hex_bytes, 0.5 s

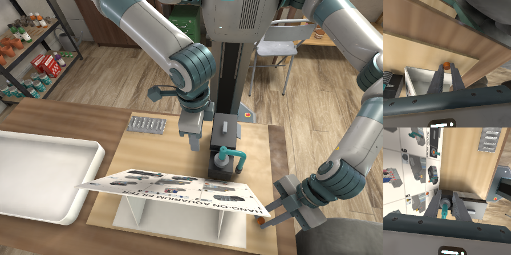R -9 494 291, 1 100 -1, 19 1 98, 34. L 185 664 106, -49 85 -19, 36 0 -93, 20. Base. Camera 696, -4 82 57, 100 5 0

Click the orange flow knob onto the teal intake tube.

9107F3817800800800BCB7FC6BE3E38AC815939FFF800800800
